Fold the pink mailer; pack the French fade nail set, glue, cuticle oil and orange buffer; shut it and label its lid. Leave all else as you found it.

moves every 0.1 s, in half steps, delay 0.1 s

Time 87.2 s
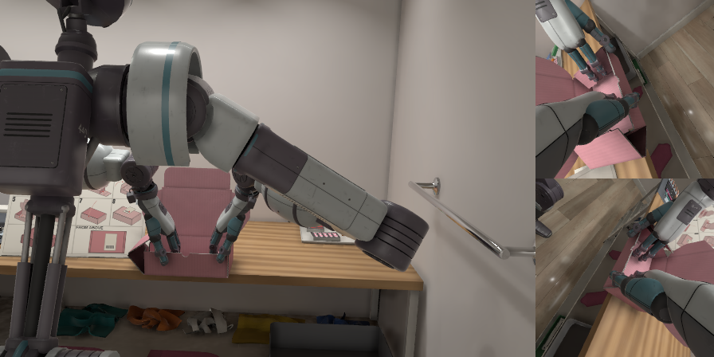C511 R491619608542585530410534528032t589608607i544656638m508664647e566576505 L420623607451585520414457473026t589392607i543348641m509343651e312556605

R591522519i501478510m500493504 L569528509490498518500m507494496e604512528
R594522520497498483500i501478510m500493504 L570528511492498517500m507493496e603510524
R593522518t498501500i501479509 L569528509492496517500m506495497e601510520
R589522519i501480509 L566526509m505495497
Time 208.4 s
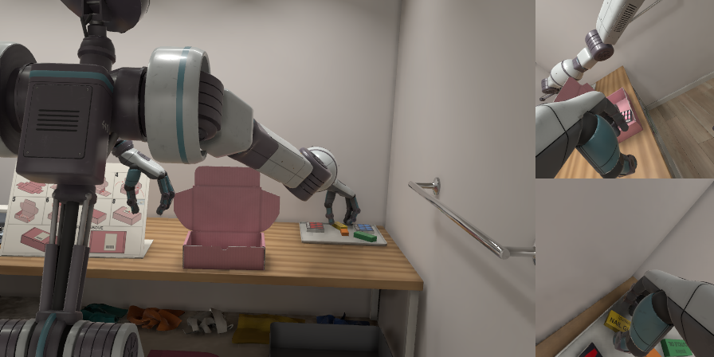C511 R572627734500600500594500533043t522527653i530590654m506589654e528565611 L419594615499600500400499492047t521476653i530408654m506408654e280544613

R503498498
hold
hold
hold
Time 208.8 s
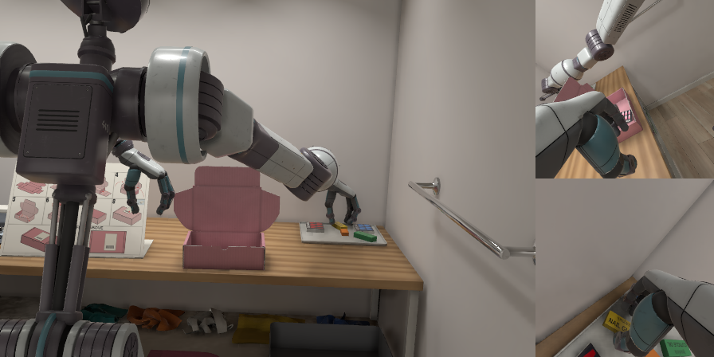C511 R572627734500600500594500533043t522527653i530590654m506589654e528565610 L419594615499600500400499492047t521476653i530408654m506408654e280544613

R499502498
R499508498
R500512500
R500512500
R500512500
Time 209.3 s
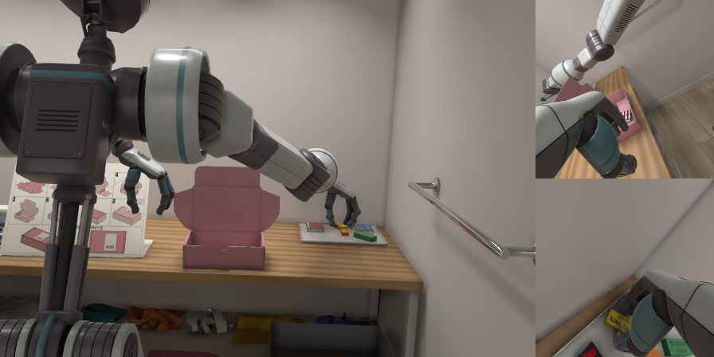C511 R572629734500600500594500533043t522527653i530590654m506589654e528566610 L419594615499600500400499492047t521476653i530408654m506408654e280544613

R500512500
R500512500
R500500500
hold
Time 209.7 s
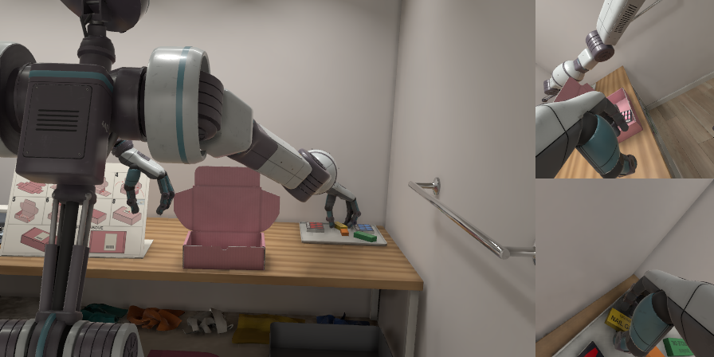C511 R572630734500600500594500533043t522527653i530590654m506589654e527566611 L419593615499600500400499492047t521476653i530408654m506408654e280544613

hold
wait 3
Rt500502500i500499500m500499500
Rt500505500i500496500m500495500
Ri500495500
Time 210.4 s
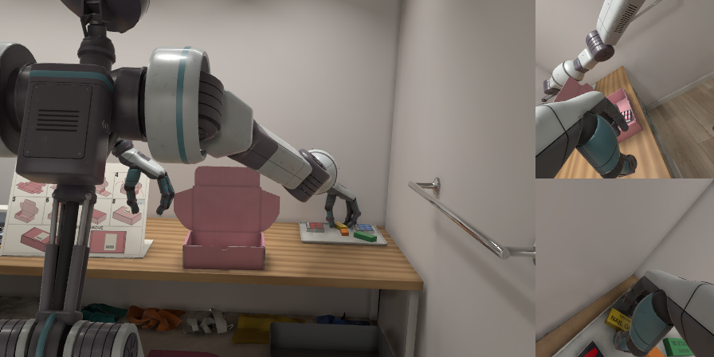C511 R572630734500600500594500533041t522528653i530589654m506589654e527566611 L419593615499600500400499492047t521476653i530408654m506408654e280544613

Rt500504500i500495500m500495500
Rt500504500i500495500m500495500
Ri500495500m500495500
Rt499503500i500495500m500495500
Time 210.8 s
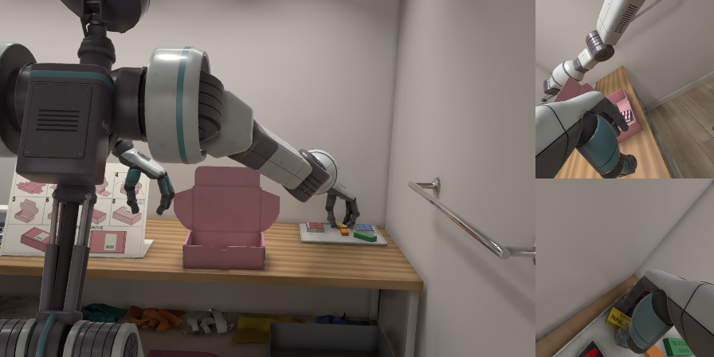C511 R572630734500600500594500533029t522533653i530583655m506582654e527566611 L419593615499600500400499492047t521476653i530408654m506408654e280544613

Rt499504500i500495500m500495500
Rt499500500i500499500m500499500
Rt501504499i500498499m500499499
Rt501509497i500496498m500498498
Rt501512497i500494498m500497498
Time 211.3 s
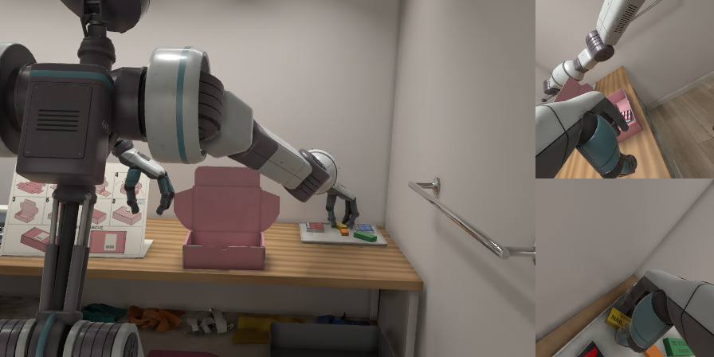C511 R572630734500600500594500533026t521534653i530580655m506579655e527566611 L419593615499600500400499492047t521476653i530408654m506408654e280544613

hold
Ri500493498m500496499
hold
hold
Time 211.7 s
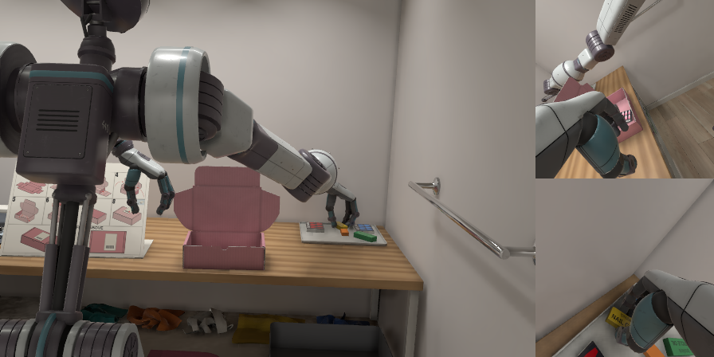C511 R572630734500600500594500533024t522536653i530579654m505579654e527566611 L419593615499600500400499492047t521476653i530408654m506408654e280544613

R499462498
R497424495500496500500
R494404475500486500500
R488414449500476500500
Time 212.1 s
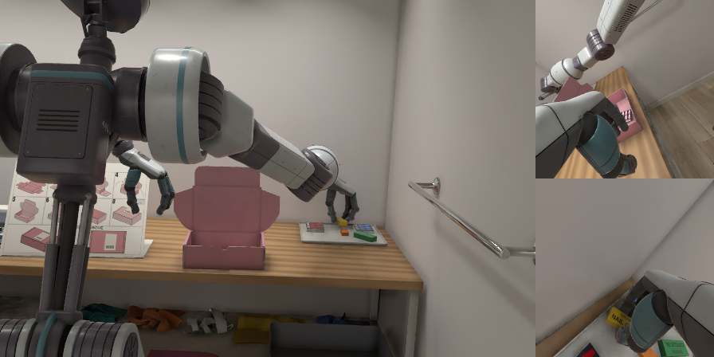C511 R572623734500600500594500534023t522535653i530579654m505579654e530565609 L419594615499600500400499492047t521476653i530408654m506408654e280544613

R484432428500468500500e591512403
R481450418498462501500e590506394
R477472416498460504500e583502394
R477486416498460504500
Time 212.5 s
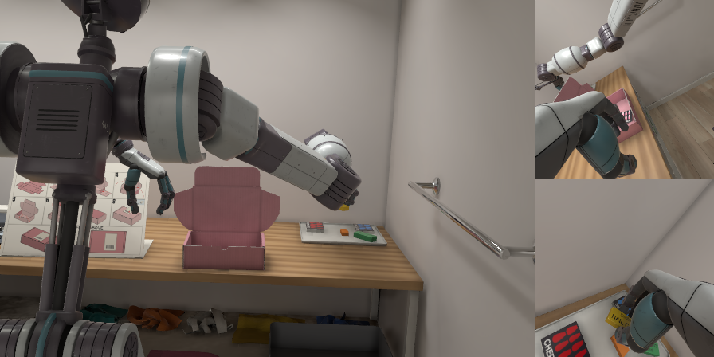C511 R569608720501600501584498554023t522535653i530579654m505579654e547568590 L419593615499600500400499492047t521476653i530408654m506408654e280544613

R478494417499460503500
R478498417499460503500
R478500417499460503500
R478500417499460503500
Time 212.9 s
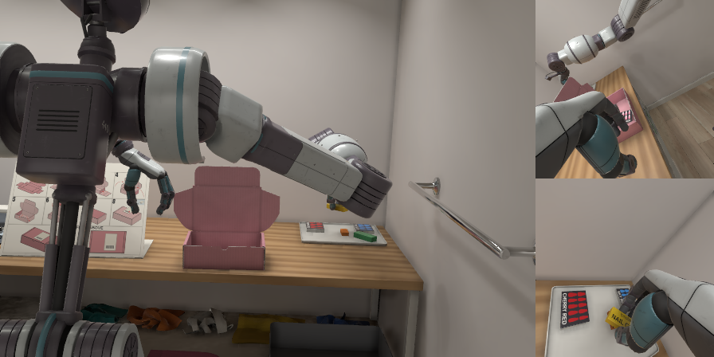C511 R564606703501600501566499575023t522535653i530579654m505579654e562566568 L419593615499600500400499492047t521476653i530408654m506408654e280544613

R477500416498460504500
R477500416498460504500e552430408
R478498417499460503500
R478498417499460503500
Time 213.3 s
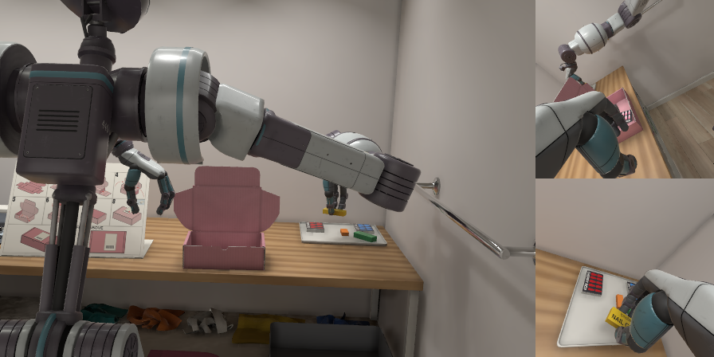C511 R559606685501600500541499591023t522535653i530579654m505579654e573556548 L419594615499600500400499492047t521476653i530408654m506408654e280544613

R476498418499460503500
R473500418499460503500
R472498419498462504500
R468498421498462504500
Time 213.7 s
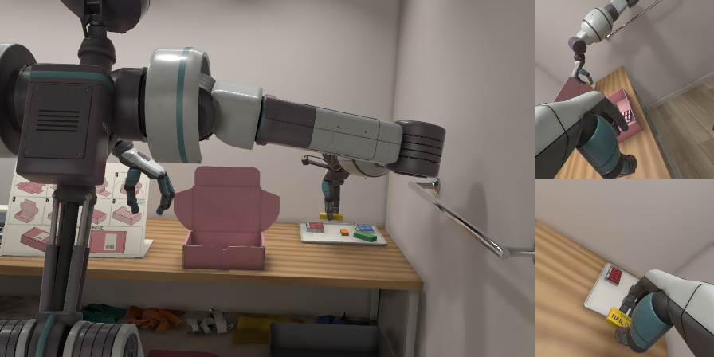C511 R554606668502600501513499599023t522535653i530579654m505579654e581533532 L419593615499600500400499492047t521476653i530408654m506408654e280544613

R465498423499460503500
R465500423499460503500
R465500423499460503500
R462500422499460503500
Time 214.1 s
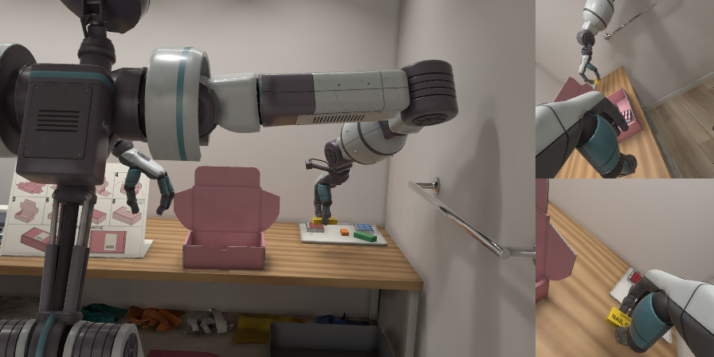C511 R546606651501600500485500599023t522535653i530579654m505579654e581504526 L419594615499600500400499492047t521476653i530408654m506408654e280544613

R462500425498462501500
R461500428498462501500
R454500439499460503500
R445500452499460503500
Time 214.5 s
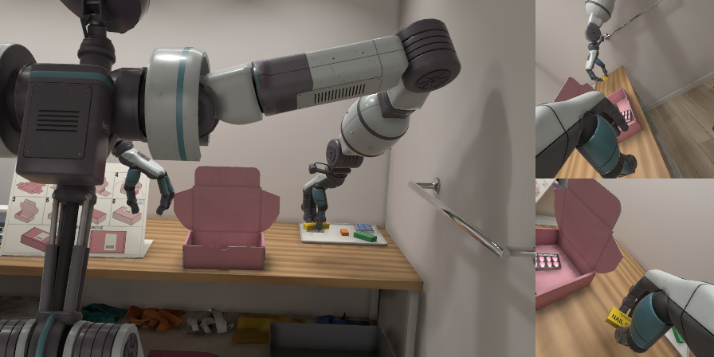C511 R538606635501600501458500591023t522535653i530579654m505579654e578488523 L419594615499600500400499492047t521476653i530408654m506408654e280544613

R435502469498460501500
R424502483498460501500
R417502494498462501500
R412502497498462501500
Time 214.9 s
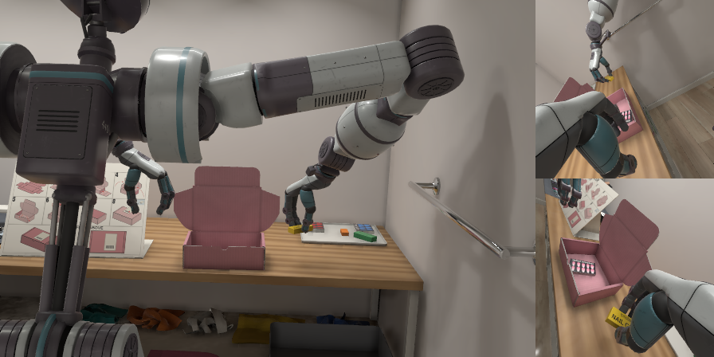C511 R524606628501600501433500574023t522535653i530579654m505579654e580494520 L419593615499600500400499492047t521476653i530408654m506408654e280544613

R408502502498460501500
R405504502498460501500
R401506502498462501500
R398506506498462501500
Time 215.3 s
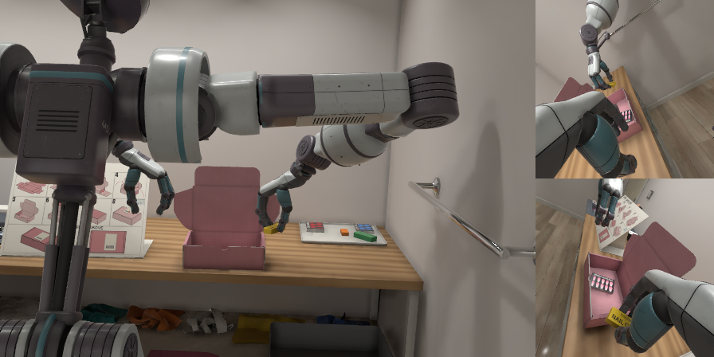C511 R505607627501600500415500552023t522535653i530579654m505579654e582512525 L419593615499600500400499492047t521476653i530408654m506408654e280544613

R406506508498466501500
R423506505498472501500
R456504501500484500500
R483502499
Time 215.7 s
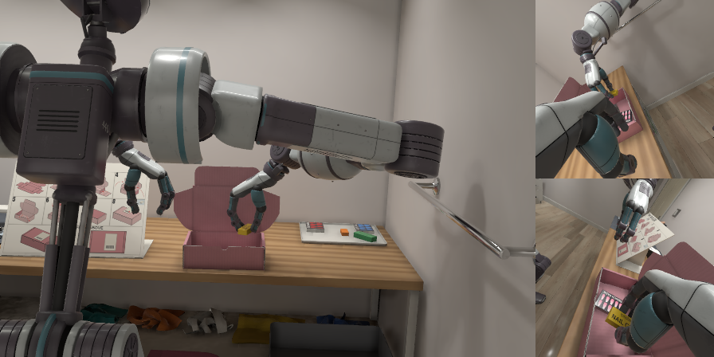C511 R486608628501600500405501530023t522535653i530579654m505579654e579540535 L419594615499600500400499492047t521476653i530408654m506408654e280544613

R499500498
hold
hold
hold
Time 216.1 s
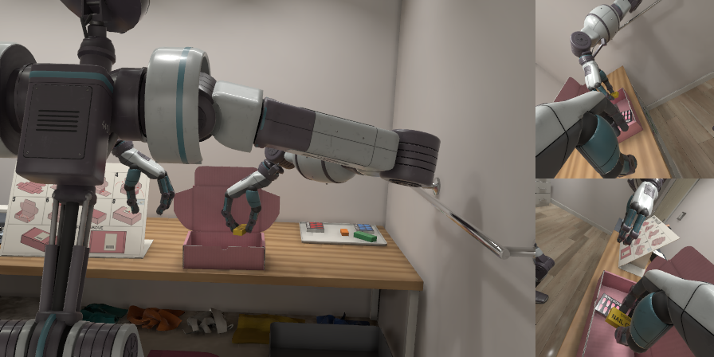C511 R484608628501600500404501527023t522535653i530579654m505579654e579543537 L419593615499600500400499492047t521476653i530408654m506408654e280544613

R504528500
R507556500
R506574499
R503572501e494524501
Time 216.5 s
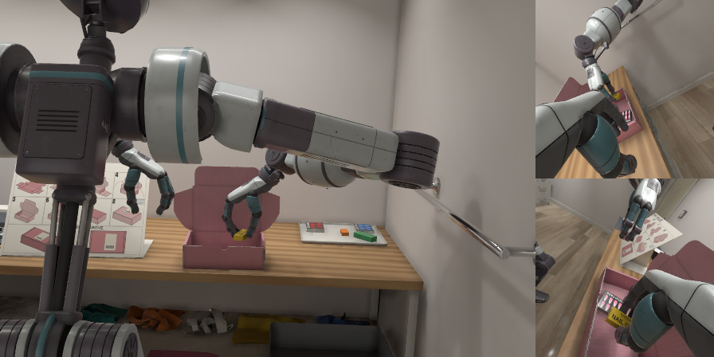C511 R485614628501600500404501527023t522535653i530579654m505579654e578544536 L419594615499600500400499492047t521476653i530408654m506408654e280544613

R500562500
R500544500
R499534498
R500528500
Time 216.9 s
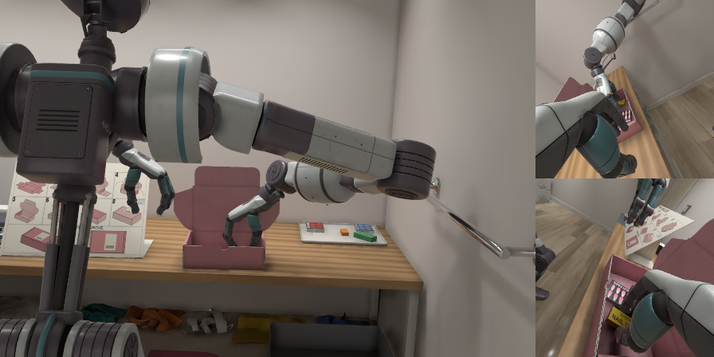C511 R485627628500600500404500528023t522535653i530579654m505579654e577550537 L419594615499600500400499492047t521476653i530408654m506408654e280544613

R500518500
hold
hold
Rt501508498i499495499
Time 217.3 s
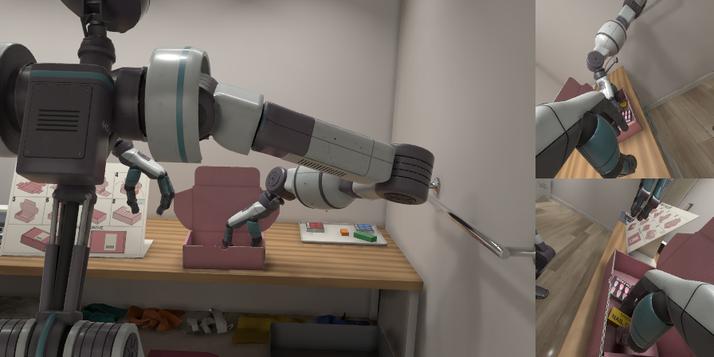C511 R485630628500600500404500528023t522535653i530579654m505579654e576552537 L419593615499600500400499492047t521476653i530408654m506408654e280544613

Rt500503500i500498500m500499500
Rt500499500i501500500m500501500
Ri500501500
Rm500501500
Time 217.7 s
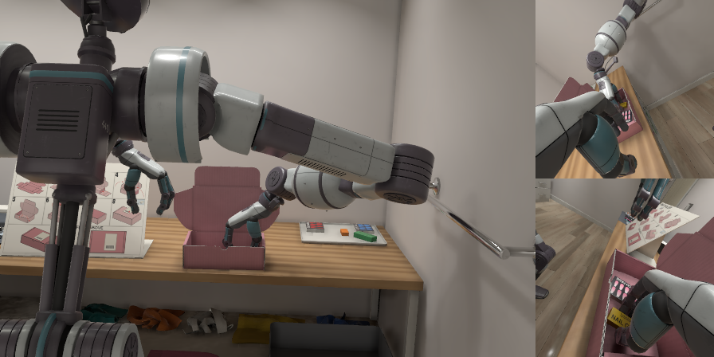C511 R485630628500600500404500528026t522534653i530580654m505580654e576552537 L419594615499600500400499492047t521476653i530408654m506408654e280544613

Rt500499500i500501500m500502500
Rt500497500i500503500m500504500
Rt500496500m500504500
Rt500498500m500504500
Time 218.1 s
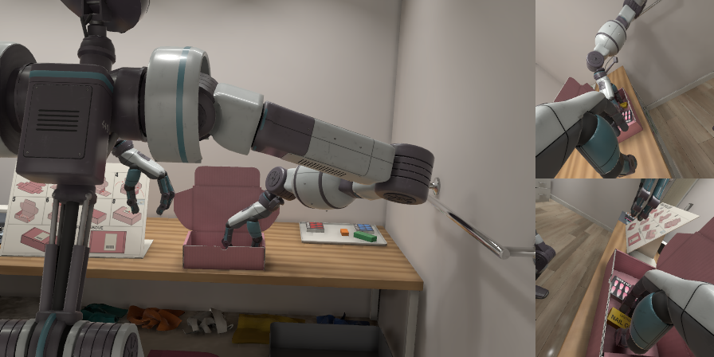C511 R485630628500600500404500528031t521532653i530582654m505582654e576552537 L419594615499600500400499492047t521476653i530408654m506408654e280544613

Rm500501500
Rt500501500
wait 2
R500462500
R502424499
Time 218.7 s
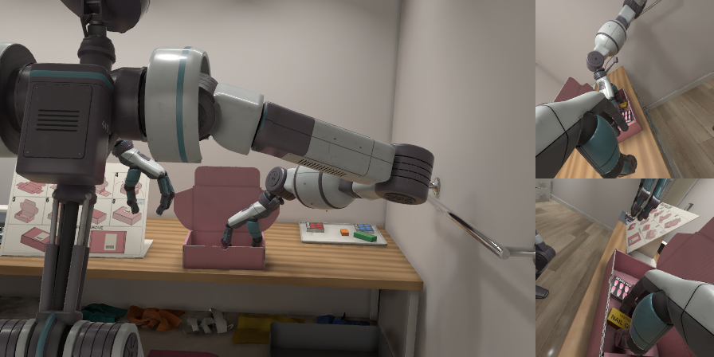C511 R485630628500600500404500528033t522531653i530584654m505584654e576552537 L419594615499600500400499492047t521476653i530408654m506408654e280544613

R507398500500504500500i500501500m500501500
R518400499500508500500t500499500m500502500
R546426498500520500500i500502500
R573460498498532501500
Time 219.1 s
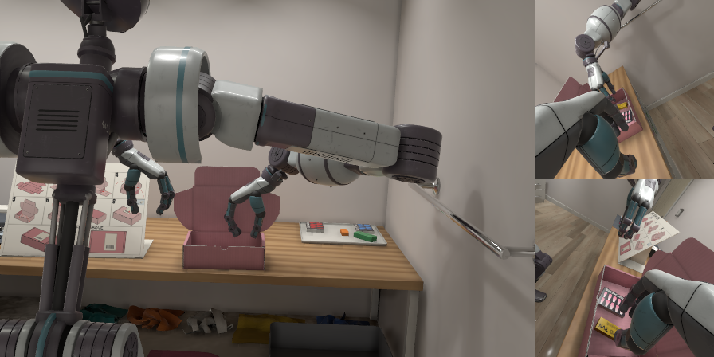C511 R488610628501600501405501532034t522531653i530584654m505586654e579540535 L419593615499600500400499492047t521476653i530408654m506408654e280544613

R588480495499538503500
R591486496501540502500
R591488499500540500500
R589492500500540500500
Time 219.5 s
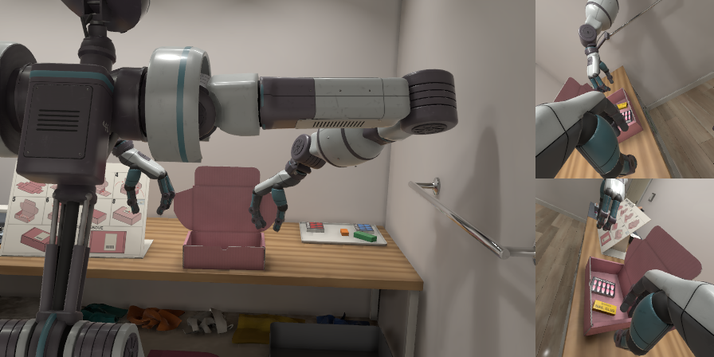C511 R506605627500600500418500557036t521530653i530586654m505586654e582512526 L419593615499600500400499492047t521476653i530408654m506408654e280544613

R587496501502538499500e488416472
R588498503502538499500e487432478
R587498508500538500500
R584500515499540498500
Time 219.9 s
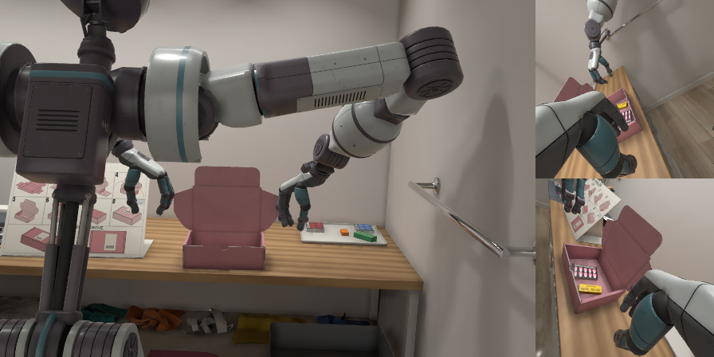C511 R524604628500600500437500578036t521530653i530586654m505586654e580493520 L419594615499600500400499492047t521476653i530408654m506408654e280544613

R578500528501540497500
R574500537502538499500
R567500548502538499500
R565500557500538500500
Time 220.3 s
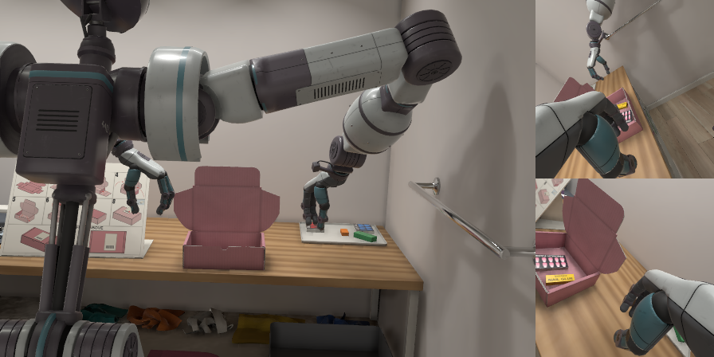C511 R541604634499600500462500592036t521530653i530586654m505586654e578485521 L419594615499600500400499492047t521476653i530408654m506408654e280544613

R562500560499540498500
R563500562501540497500
R561500566501540497500
R558500568502538499500
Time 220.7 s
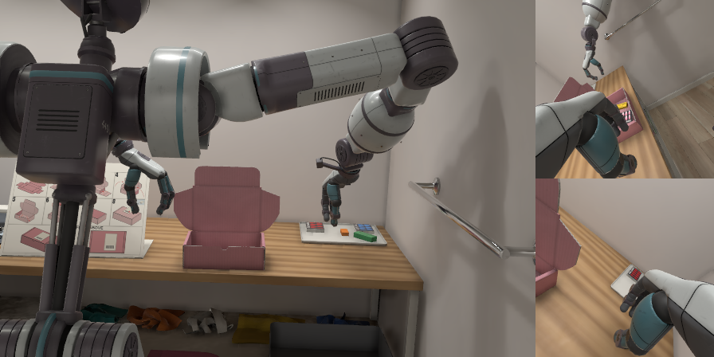C511 R554604647499600499490501599036t521530653i530586654m505586654e578487527 L419594615499600500400499492047t521476653i530408654m506408654e280544613

R554502570502538499500
R553502571501540497500
R548502571502540496500e506674506
R547500570502538496500e493674523
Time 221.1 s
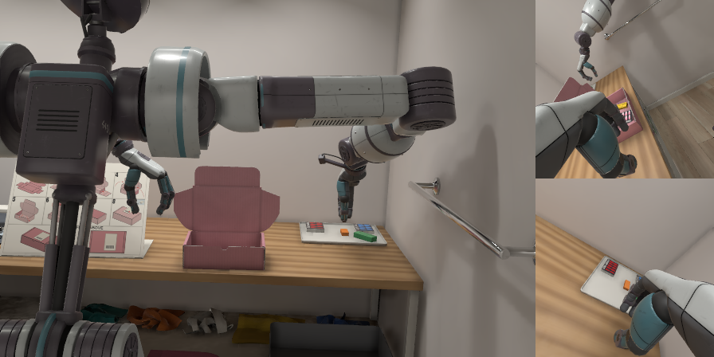C511 R565604661499600499518501598036t521530653i530586654m505586654e582511528 L419593615499600500400499492047t521476653i530408654m506408654e280544613

R544500572501536497500
R545504573501538497500
R544508576501540497500
R543516579501540497500
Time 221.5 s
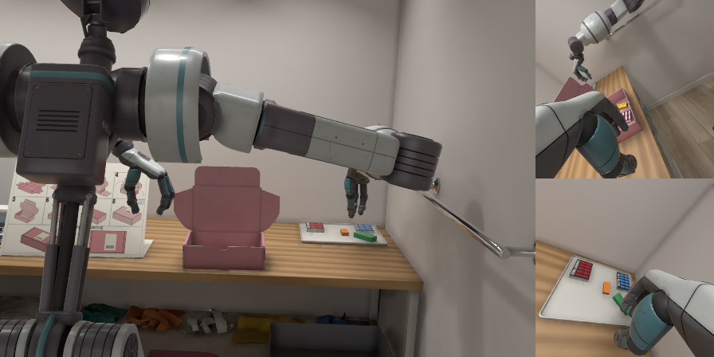C511 R576605676499600500544501590036t521530653i530586654m505586654e578544536 L419593615499600500400499492047t521476653i530408654m506408654e280544613

R542526580500540496500
R541536578500540496500
R536536571500536496500
R531534558501530497500
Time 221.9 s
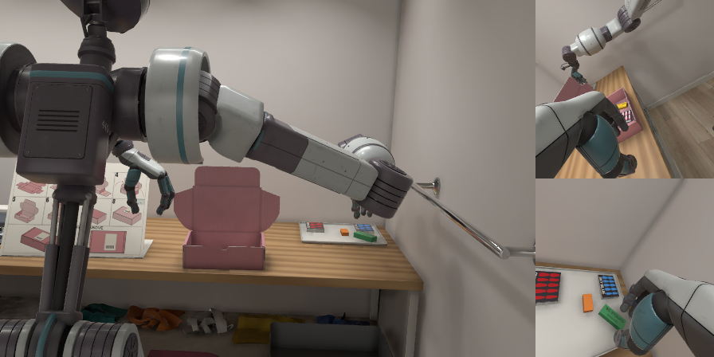C511 R585610693499600500568501573036t521530653i530586654m505586654e568563555 L419593615499600500400499492047t521476653i530408654m506408654e280544613

R518520538501518497500
hold
hold
hold
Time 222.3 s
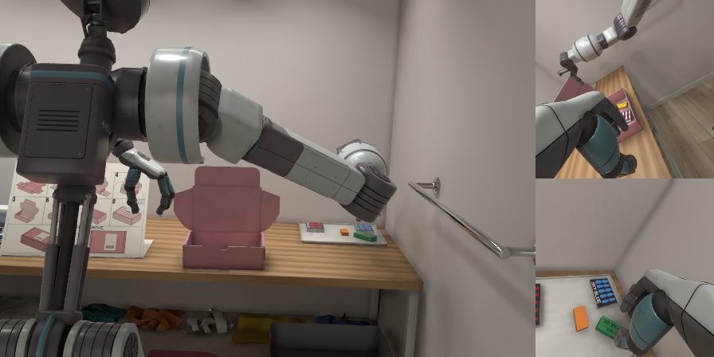C511 R588614699499600500575501566036t521530653i530586654m505586654e562568566 L419594615499600500400499492047t521476653i530408654m506408654e280544613

R503528505t500498500i500501500m500501500
R506556510t500495500i500505500m500504500
R505568509500498500500
R505554504i500503500e492512502
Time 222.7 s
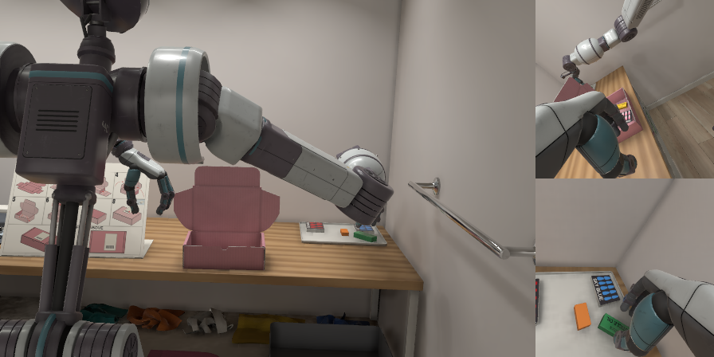C511 R589621700500600500575501566041t521527653i530589654m505589654e560570567 L419594615499600500400499492047t521476653i530408654m506408654e280544613

R502532499
R499510498
hold
R500500500
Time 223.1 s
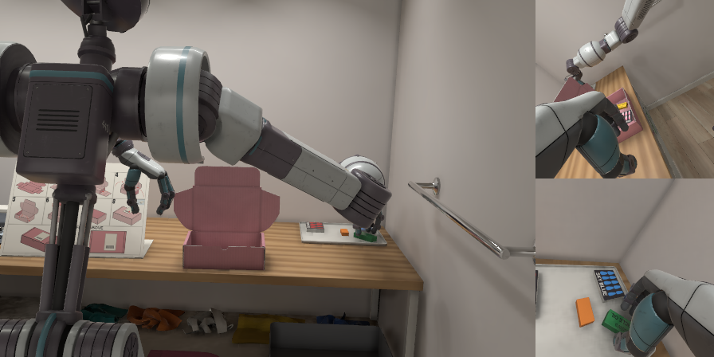C511 R589627700500600500575500566045t521526653i530590654m505590654e559572567 L419593615499600500400499492047t521476653i530408654m506408654e280544613

hold
R502506499
R500510500
R500512500
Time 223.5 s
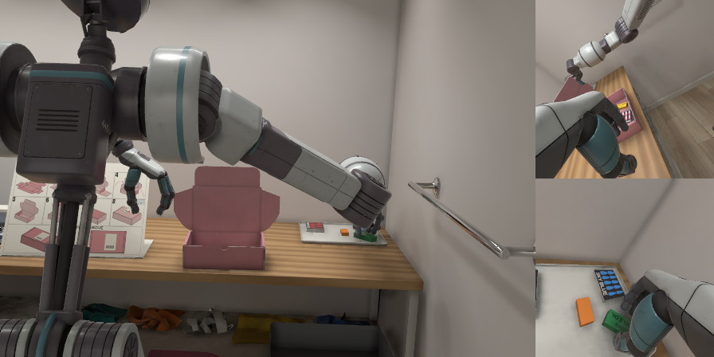C511 R589628700500600500575500566045t521525653i530590654m505590654e559572567 L419594615499600500400499492047t521476653i530408654m506408654e280544613

R500512500
R500512500
R500512500
R500510500
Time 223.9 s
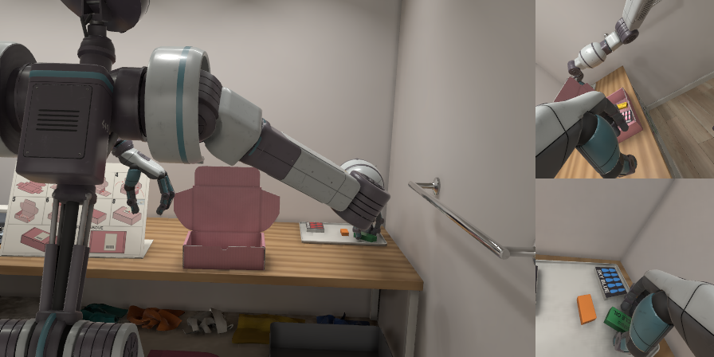C511 R589630700500600500575500566045t521525653i530590654m505590654e559573567 L419594615499600500400499492047t521476653i530408654m506408654e280544613

R500510500
R500500500
hold
hold
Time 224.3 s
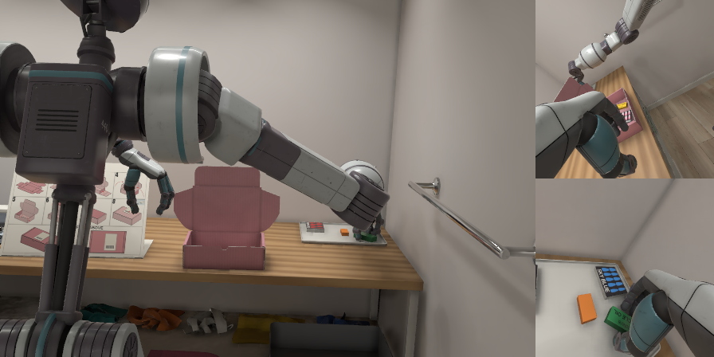C511 R589631700500600500575500566045t521525653i530590654m505590654e558574567 L419594615499600500400499492047t521476653i530408654m506408654e280544613

hold
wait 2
R498500501t500503500i500498500m501498500
Rt500505500i500496500m501495500
Ri500496500
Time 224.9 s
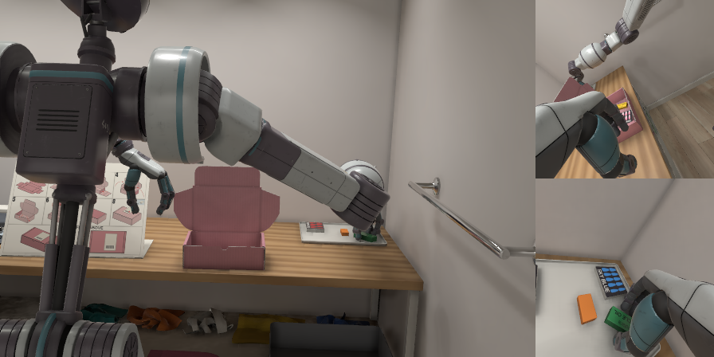C511 R589631700500600500575500566042t521527653i530589654m506589654e558573567 L419593615499600500400499492047t521476653i530408654m506408654e280544613

Rt500504500i500496500m500495500
Rt500503500i500496500m500495500
Rt500503500i500496500m500495500
Rt500503500i500496500m500495500
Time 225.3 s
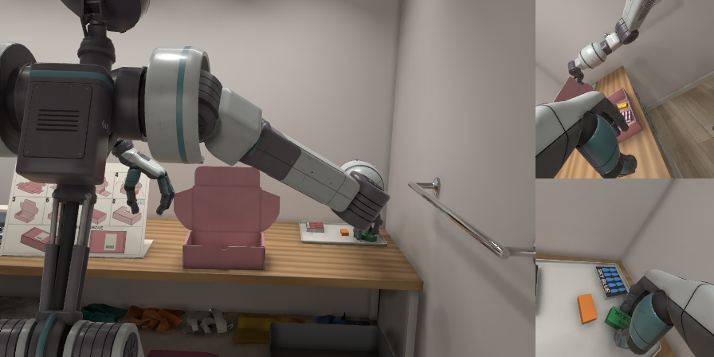C511 R589631700500600500575500566031t522532653i530584654m506582654e558573567 L419593615499600500400499492047t521476653i530408654m506408654e280544613

Rt500504500i500496500m500495500
Rt500499500i500496500m500501500
Rt500501500i500499500m500499500
Rt500506499i500498499m500498499
